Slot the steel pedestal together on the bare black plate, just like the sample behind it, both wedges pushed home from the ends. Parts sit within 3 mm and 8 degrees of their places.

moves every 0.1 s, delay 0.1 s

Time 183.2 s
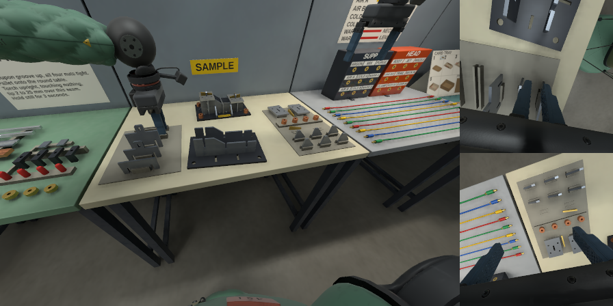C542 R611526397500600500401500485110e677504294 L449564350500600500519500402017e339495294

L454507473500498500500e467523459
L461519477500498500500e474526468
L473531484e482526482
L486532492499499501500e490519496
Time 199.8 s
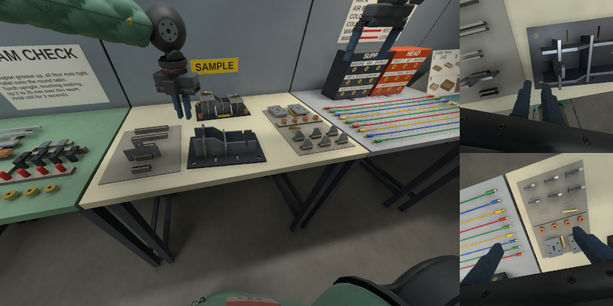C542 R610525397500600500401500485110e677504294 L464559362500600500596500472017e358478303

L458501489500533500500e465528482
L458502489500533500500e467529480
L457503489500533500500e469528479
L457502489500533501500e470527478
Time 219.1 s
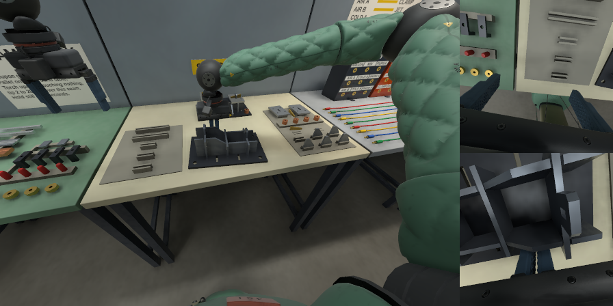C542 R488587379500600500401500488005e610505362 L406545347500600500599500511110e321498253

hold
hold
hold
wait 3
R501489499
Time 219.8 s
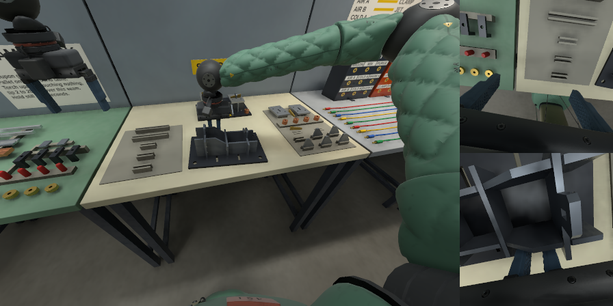C542 R488588379500600500401500488017e610505362 L406545346500600500599500511110e321498253

R502477499
R505462499501501500500e502486493
R511455498500504500500e508481488
R527460495500512500500
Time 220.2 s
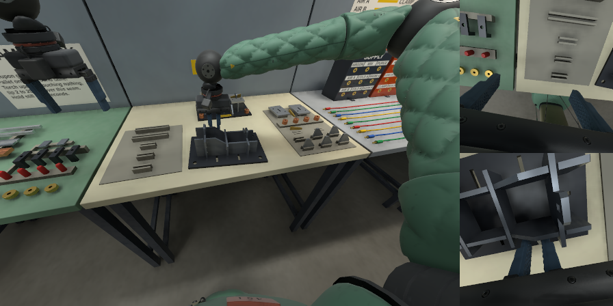C542 R488582379500600500401500488017e611501359 L406545346500600500599500511110e321498253

R544473493500520500500
R553486492500525500500e543498475
R556492492500526500500e544500473
R556495492500526500500e544504472
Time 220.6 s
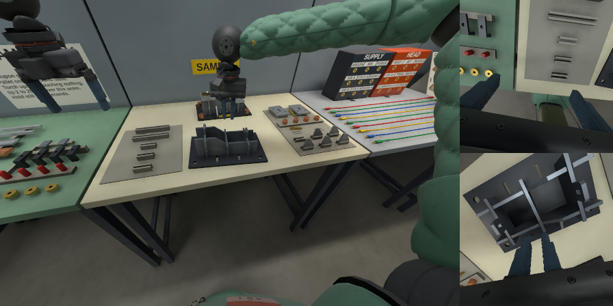C542 R504567377500600500401500515017e627496349 L406545347500600500599500511110e321498253

R554496492499526499500e543508472
R554496492499526499500e542511470
R555496492500526500500e542512467
R556496491500526500500e542515465
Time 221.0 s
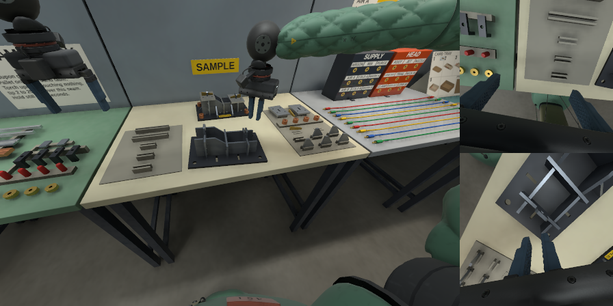C542 R527566374500600500414500551017e647498335 L405545347500600500599500511110e321498253

R556496491500526499500e540518465
R557496491500527499500e539521463
R556496492500527500500e537523462
R554499492500525500500e533526464
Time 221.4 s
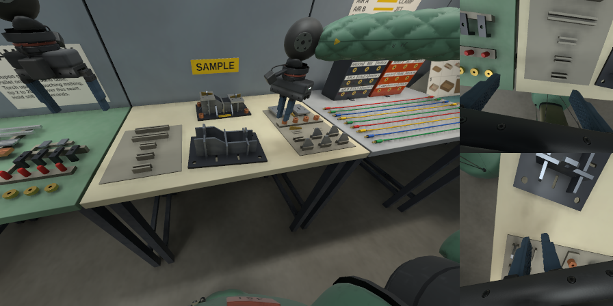C542 R551564370500600500441500580017e666506318 L405545347500600500599500511110e320498254

R553505492500525499503e532531465
R543519493500520499500e524530473
R530532495499514499500
R515532497500507499500
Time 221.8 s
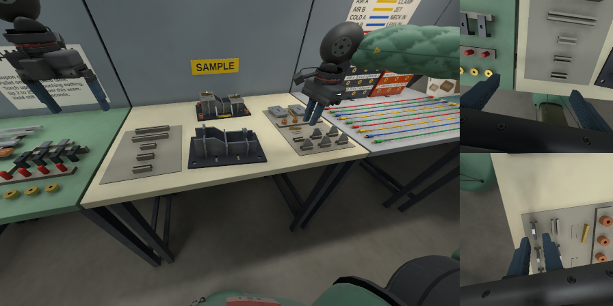C541 R572568368499600500472500596020e679519302 L405545347500600500599500511110e320498254

R504525498
R499513499
R499503499500500500500
hold
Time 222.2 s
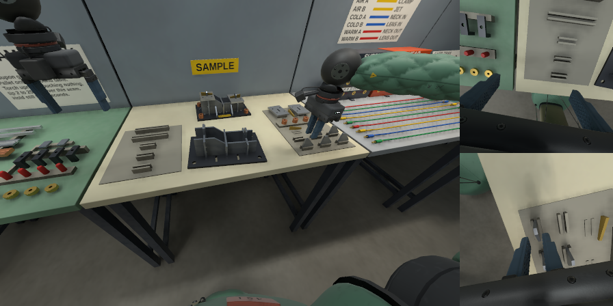C542 R576579367500600500478500597020e682525299 L405545347500600500599500511110e320498254

hold
hold
hold
R499499499
R498499499
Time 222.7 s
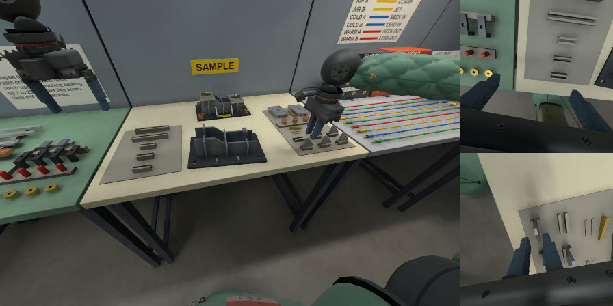C541 R576579367500600500478500598020e682526299 L405545347500600500599500511110e320498254

R498498499
hold
hold
hold
R500506499
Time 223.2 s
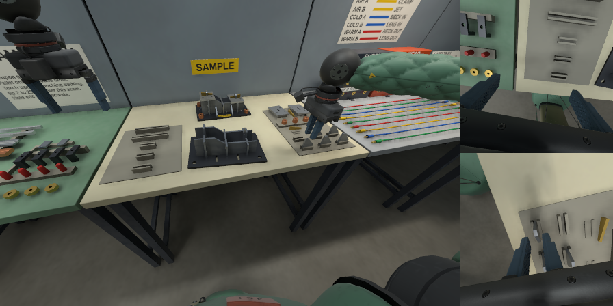C541 R575579367500600500478500598020e682525300 L405545347500600500599500511110e320498254

R500513499
R500516499500501500500
R500515499e498499504
R500508499
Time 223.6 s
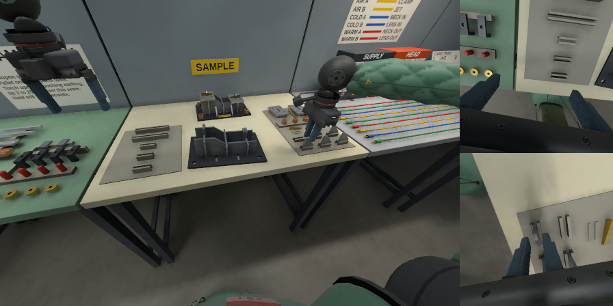C541 R575584367500600500478500598020e682527300 L405545347500600500599500511110e320498254

hold
hold
R499499499500500500480
hold
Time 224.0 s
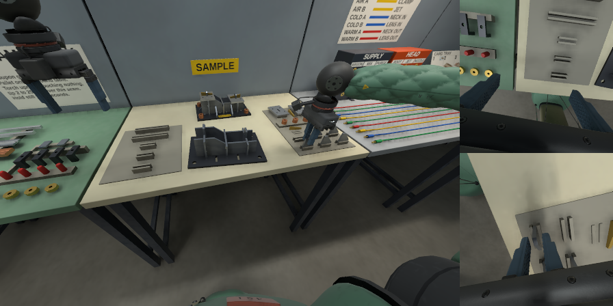C541 R575586367500600500479500598020e682526300 L405545347500600500599500511110e320498254

R500499499
hold
hold
hold
R499490499
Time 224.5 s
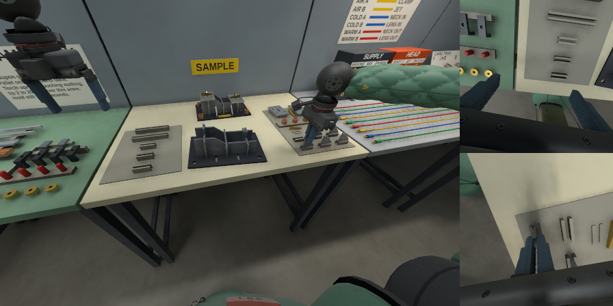C541 R575586367500600500479500598005e682526300 L405545347500600500599500511110e320498254

R496480500500498500500
R483474503500489500500
R467474507500480500500
R455479509500473500500e468465540
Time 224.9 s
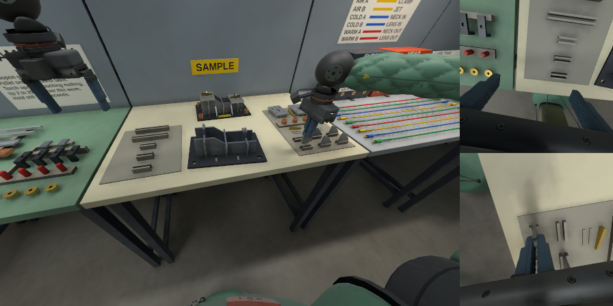C541 R570579368500600500468500595005e680523303 L405545347500600500599500511110e320498254

R451486510500471500500e463466542
R449488510500469500500e461470543
R450489510501469500500e460476542
R449489510501469501500e457479541
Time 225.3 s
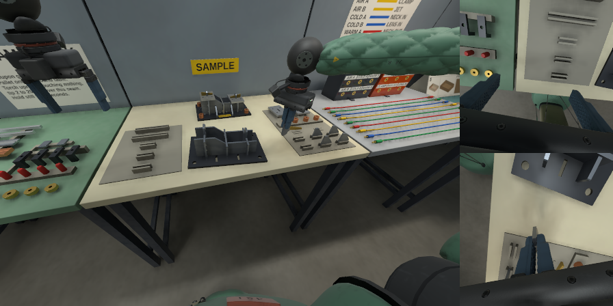C542 R550573373501600499431501573005e666509319 L405545347500600500599500511110e321498254

R450489511500469501500e457483539
R450489511500469501500e456488538
R449489511500468501500e454489537
R450492510500469500500e454491535
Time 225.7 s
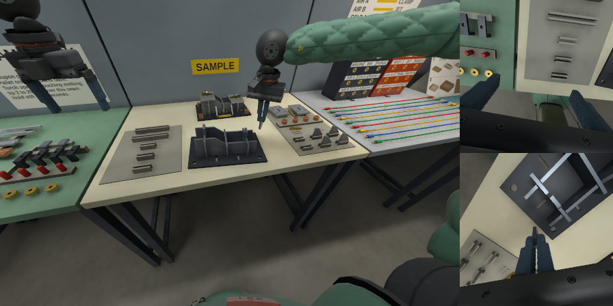C542 R528569378500600500406500534005e649501334 L405545347500600500599500511110e321498254

R452497510500470500500e455497534
R460511508500475501500e461506531
R470524506501481501500e470512526
R485528503501489501500e482514518
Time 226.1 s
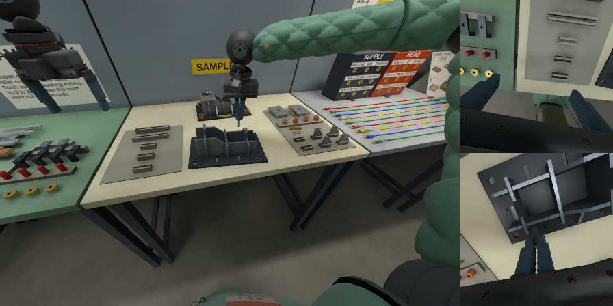C542 R509572382501600499400500494005e632499348 L406545347500600500599500511110e321498253

R497522501
R502511499
hold
hold
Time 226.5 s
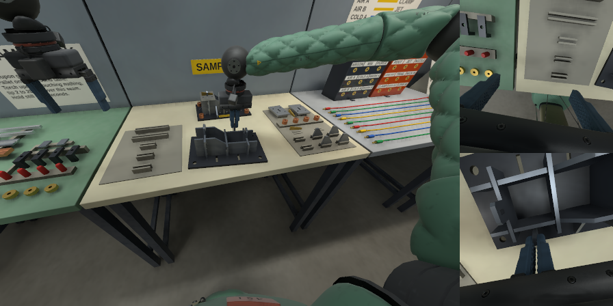C542 R507580383500600500401500488005e628503352 L406545346500600500599500511110e321498253

hold
hold
hold
R503499499
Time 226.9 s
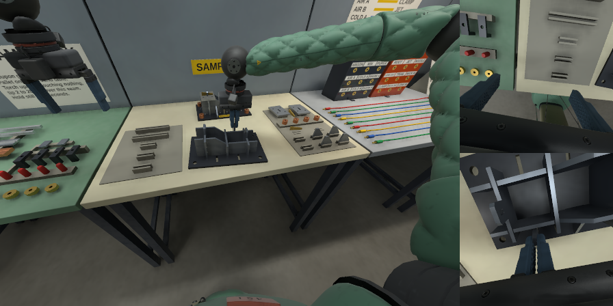C542 R507579383500600500401500488005e628503352 L406545347500600500599500511110e321498253

R503499499
hold
hold
R501508499
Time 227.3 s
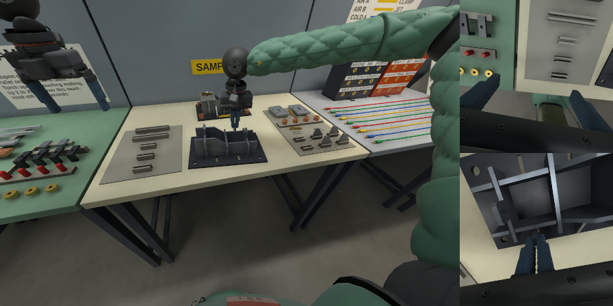C542 R507580383500600500401500488005e628503352 L406545347500600500599500511110e321498253

R501515499
R502515498
R502509497
R501504496
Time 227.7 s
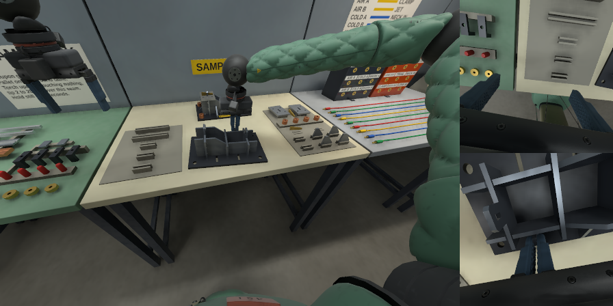C542 R507585382500600500401500488005e628506353 L406545347500600500599500511110e321498253

R499501497
R500501498
R501502499
R502503499
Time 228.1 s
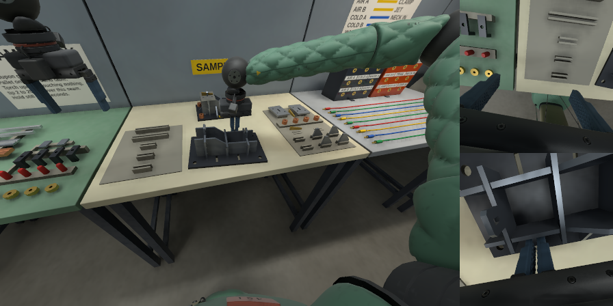C542 R507586382500600500401500488005e628506353 L406545347500600500599500511110e321498253

R502503499e495502503
R501502499e495500503
hold
hold
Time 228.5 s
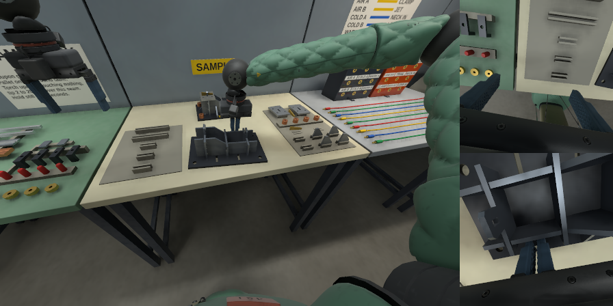C542 R507587382500600500401500488005e628506353 L406545347500600500599500511110e321498253

hold
R501501499500500500512
hold
hold
hold
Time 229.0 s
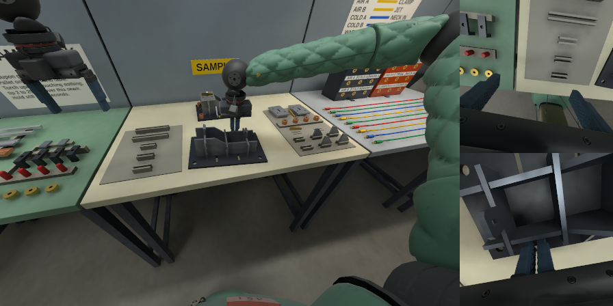C542 R507588382500600500401500488011e627506353 L406545347500600500599500511110e321498253

hold
hold
hold
R501488500
R503477500500501500500
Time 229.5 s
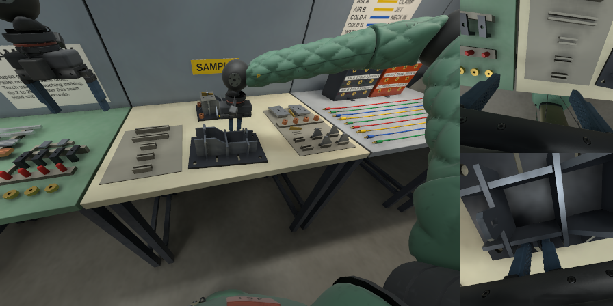C542 R507588382500600500401500488017e627506353 L406545347500600500599500511110e321498253

R509466499500504500500
R518461499500509500500e514489486
R534467500500516500500e525490478
R548482501500523500500e536498473
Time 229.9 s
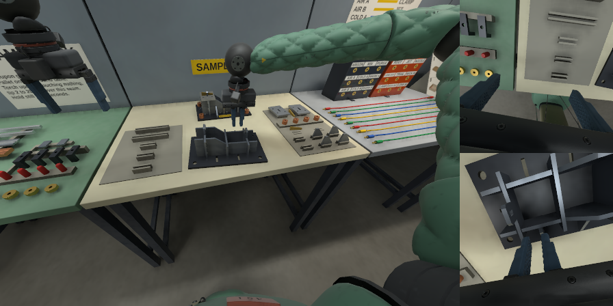C542 R511575382500600500400500495017e632502349 L406545346500600500599500511110e321498253

R554493501500526500500e539508473
R557498502500527500500e539512472
R557499502500527500500e537513471
R556499501500528500500e536515470
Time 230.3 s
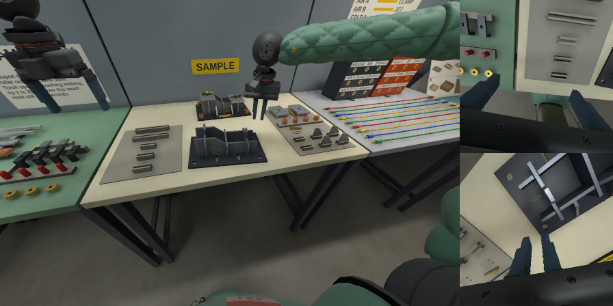C542 R532571383500600500405500530017e649503336 L406545347500600500599500511110e321498253

R555499500500527500500e534516469
R555500501500527499500e532518470
R554499501500527499500e529519471
R556499502500528499500e529521469
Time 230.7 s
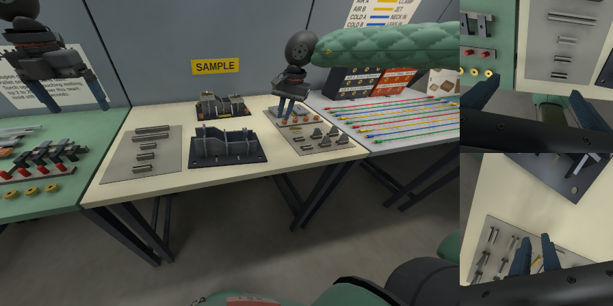C542 R555571384500600500424500565017e665510321 L405545347500600500599500511110e320498254

R556498501500527500500e526521469
R555500501500527500500e524522470
R552505501500526499500e521523473
R546512500500522499500e516523478
